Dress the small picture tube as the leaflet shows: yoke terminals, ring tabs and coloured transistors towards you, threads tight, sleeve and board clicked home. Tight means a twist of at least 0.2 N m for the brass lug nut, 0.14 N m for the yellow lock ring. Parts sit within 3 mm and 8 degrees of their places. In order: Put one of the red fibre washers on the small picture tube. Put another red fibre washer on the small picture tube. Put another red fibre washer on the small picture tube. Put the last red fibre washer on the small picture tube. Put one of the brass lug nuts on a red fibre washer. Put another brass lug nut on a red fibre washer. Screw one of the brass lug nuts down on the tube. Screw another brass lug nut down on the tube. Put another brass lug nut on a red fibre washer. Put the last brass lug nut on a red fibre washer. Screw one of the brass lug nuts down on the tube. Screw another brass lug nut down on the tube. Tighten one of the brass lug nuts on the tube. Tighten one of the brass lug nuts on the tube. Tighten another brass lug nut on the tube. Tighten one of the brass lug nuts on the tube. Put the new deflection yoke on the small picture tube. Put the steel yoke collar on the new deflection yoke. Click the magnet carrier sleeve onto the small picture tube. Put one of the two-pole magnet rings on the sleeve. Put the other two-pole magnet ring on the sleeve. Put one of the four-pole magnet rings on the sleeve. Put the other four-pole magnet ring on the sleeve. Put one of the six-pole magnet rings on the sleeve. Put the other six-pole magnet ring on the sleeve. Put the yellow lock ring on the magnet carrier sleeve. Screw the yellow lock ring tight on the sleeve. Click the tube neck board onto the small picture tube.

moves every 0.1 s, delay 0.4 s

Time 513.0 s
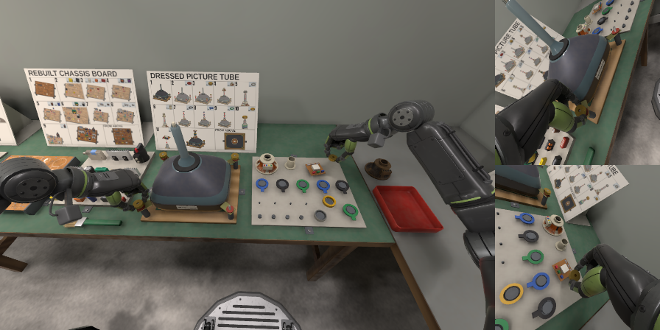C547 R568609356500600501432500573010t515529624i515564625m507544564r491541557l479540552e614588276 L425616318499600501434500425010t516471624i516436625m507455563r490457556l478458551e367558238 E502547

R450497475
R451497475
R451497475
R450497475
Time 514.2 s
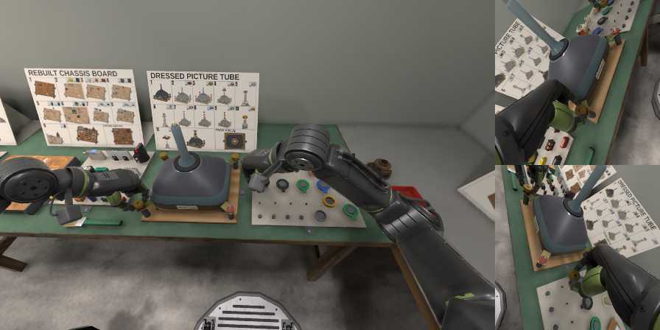C547 R503606324500600500431500573010t515529624i515564625m507545563r490543556l478542550e583597296 L425616318499600501434500425010t516471624i516436625m507455563r490457556l478458551e367558238 E502547

R496505497
R499503499
R500501499
hold
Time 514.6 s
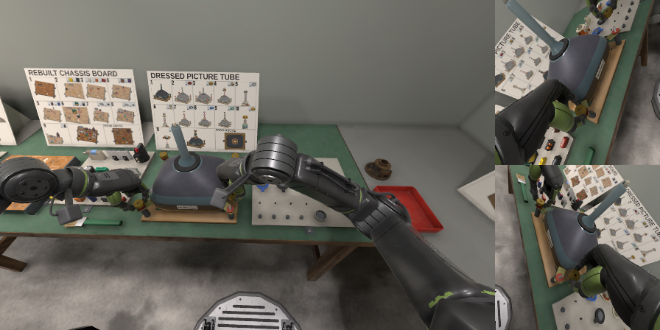C547 R490607318500600500431500573010t515529624i515564625m507545563r490543556l478542550e571599299 L425616318499600501434500425010t516471624i516436625m507455563r490457556l478458551e367558238 E502547

hold
hold
hold
R501500499
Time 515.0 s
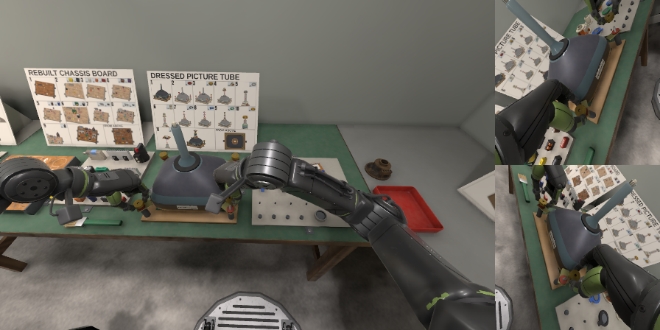C547 R489609317500600500431500573010t515529624i515564625m507545563r490543556l478542550e571599298 L425616318499600501434500425010t516471624i516436625m507455563r490457556l478458551e367558238 E502547

R501501498
R500502497501500500500
R500502496
R500503496
R500504497
R500504498
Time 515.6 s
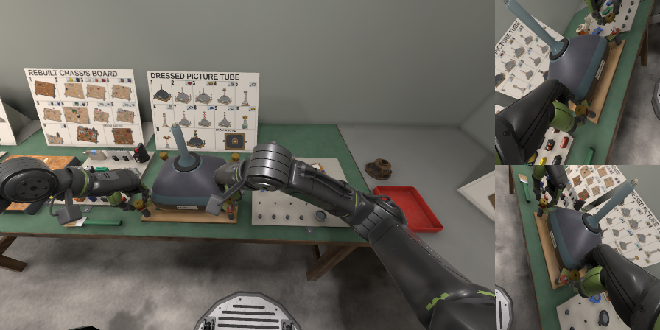C547 R489609317500600500431500573010t515529624i515564625m507545563r490543556l478542550e571600298 L425616318499600501434500425010t516471624i516436625m507455563r490457556l478458551e367558238 E502547

R501504499
R501504500
R501504501
R501504502
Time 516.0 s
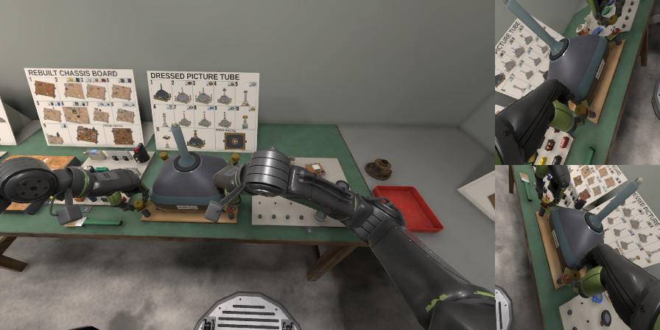C547 R488611316500600501431500573010t515529624i515564625m507545563r490543556l478542550e571601297 L425616318499600501434500425010t516471624i516436625m507455563r490457556l478458551e367558238 E502547

R501503501
R501503500
R501504500
R501504500
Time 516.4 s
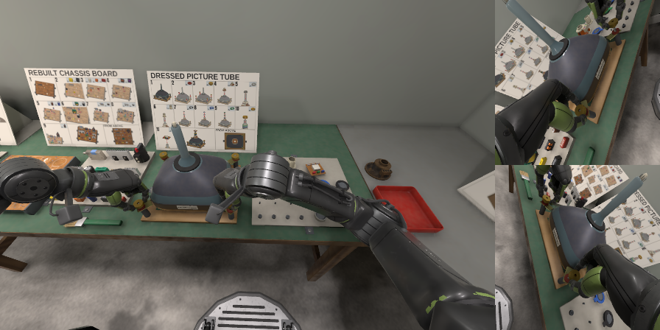C547 R488613316500600501431500573010t515529624i515564625m507545563r490543556l478542550e572602297 L425616318499600501434500425010t516471624i516436625m507455563r490457556l478458551e367558238 E502547

R501504499
R500504499
R500503500
R501503500
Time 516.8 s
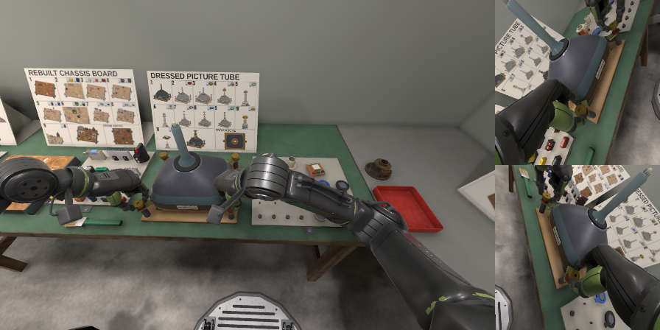C547 R488615316500600501431500573010t515529624i515564625m507545563r490543556l478542550e573603296 L425616318499600501434500425010t516471624i516436626m507455563r490457556l478458551e367558238 E502547

R501499500 L501499500
hold
hold
hold
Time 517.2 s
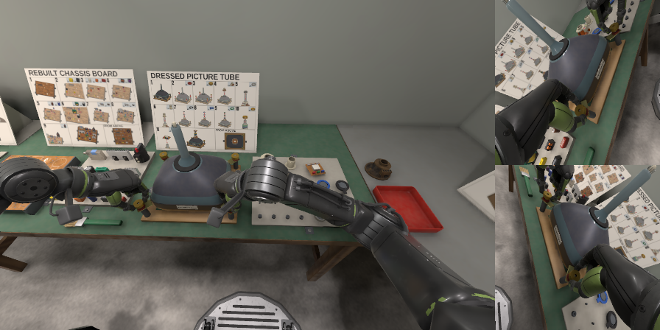C547 R488617316500600501431499573010t515529624i515563625m507545563r490543556l478542550e573603295 L425616318499600501434500425010t516471624i516436626m507455563r490457556l478458551e367558238 E502547

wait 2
Rt501507498i501493498 Lt501493498i501507498
Rt500501500i500499500 Lt500499500i500501500
Rt500498500i500502500 Lt500502500i500498500
Rt500496500i500504500 Lt500504500i500496500
Rt500490500i500511500m500500502r500499502l500499501 Lt500510500i500489500m500501503r500501502l500501501
Rt500488500i500513500m500497504r500497503l501498505 Lt500513500i500487500m500502507r500504503l500500503
Rt500492500i500509500m500500506r500498506l500498504 Lt499509500i499491500m500502507r500501505l500501503
Rm500500506r500499504l501498506 Lm500500507r500501503l501502506
Rm500500506 Li499500500m500500505r500499505
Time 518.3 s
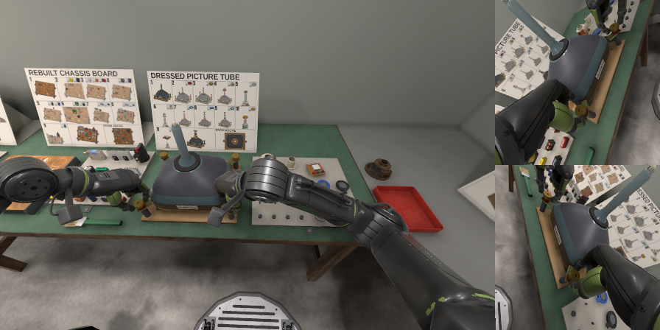C547 R488616316500600501431500573014t515526624i515566625m507545563r490543556l478542550e573603295 L425616318499600501434500425014t516473624i516434626m507455563r490457556l478458551e367558238 E502547

Rm500500505r500500502l501500504 Lr500501505l500500503
R504499496r500500502l500500502 L497499496r500501505l500500502
R510499489r500500502 L491498490r500500502
R513498488r500500502l500500501 L491498485r500500501
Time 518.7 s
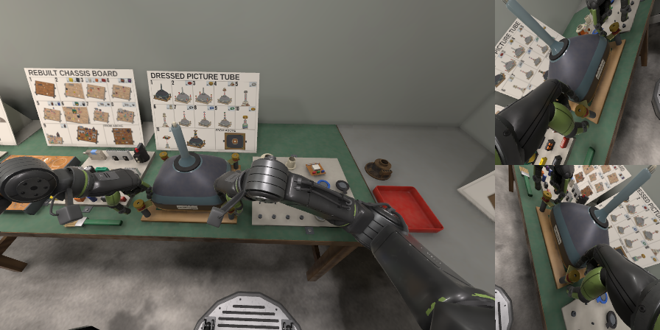C547 R488616316500600501431500573030t515516624i515577625m507544569r490540561l478539555e573603295 L425616318499600501434500425030t515484624i515422626m507457571r490459560l478460555e367558238 E502547

R513499492r500500502 L498498485
R512500495r500500502 L500500486
R514500493i500492500 L497500485i501509499l501500501
R515499487i500488500 L491499483i502513499
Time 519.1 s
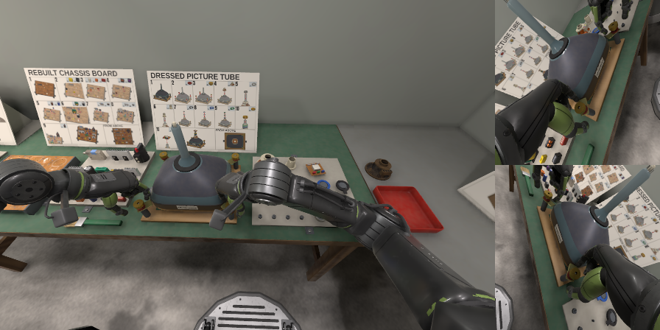C547 R490616314500600501431499573030t515516624i515577625m507544574r490541563l478539559e575604294 L423616316499600501434500425030t515485624i515422626m507457574r490460566l478460559e367558235 E502547

R514500480500500499500i501484500 L484499483i501518499
R503500477i503482499 L479500493i500523499
R486500483i503490499 L478500512i498518498
R479500497i500502500 L491500523i499501500
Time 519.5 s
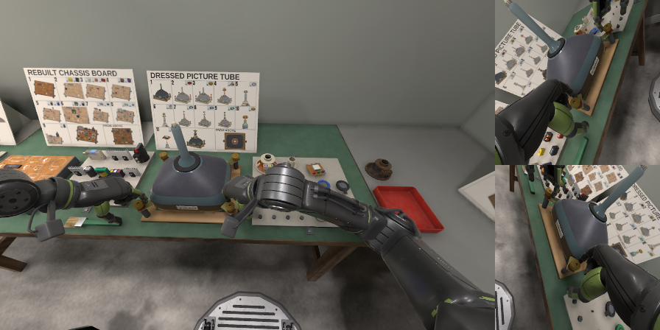C548 R495616312500600501431499573036t515516624i514589625m507544574r490540566l478539560e579604291 L422616310499600502433501425036t515485624i514410625m507457574r490460566l478461559e368559228 E502547

R481500511i500506501 L506500523i499494501
R490499516 L516499514i499492501
R500499515 L518498503i500495501
R507499513i499503500 L516498494i500497501
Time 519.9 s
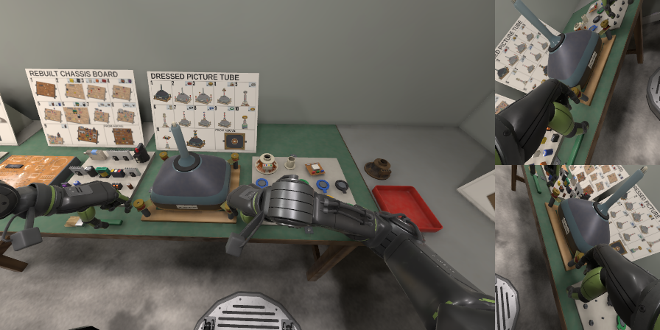C547 R496616305500600501431499573027t515516624i515571625m507544574r490540566l478539560e579606292 L414616309499600502433501425026t515485624i516430624m507457574r490460566l479461560e368559225 E502547

R513499511i498503500 L516499488i501497501
R517499505 L512499484i503503500
R518499496500501500500i497495499 L502499482i503508500
R516500487i498490499 L492500481i503512500e503505476
